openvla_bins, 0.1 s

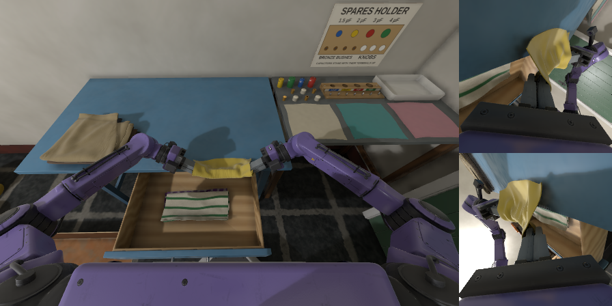R 74 65 638, -86 45 24, 50 65 57, 4. L -119 66 637, 87 44 25, 49 -66 -57, 7. Base. Head 0 55. Camera 1399, 0 -57 -82

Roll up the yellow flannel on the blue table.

128 133 126 121 133 132 15 128 133 126 121 123 124 14 128 128 128 128 128
